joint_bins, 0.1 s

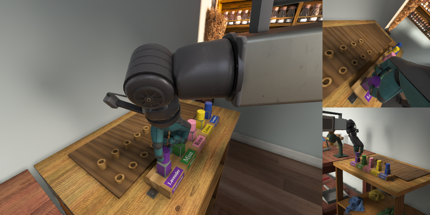R joints -25 83 148 -26 -91 108, 643 190 96, -1 16 -99, 14 -98 -16, 23, tips 15 28 121, 24 66 123, 6 67 123, -8 29 65, -17 31 56. Torso joints 684. Camera 498 428 367, 47 -75 -46, -85 -52 -2

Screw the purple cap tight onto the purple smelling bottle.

130 128 140 140 112 168 23 128 128 128 128 128 128 128 128 128 128 128 128 128 128 128 128
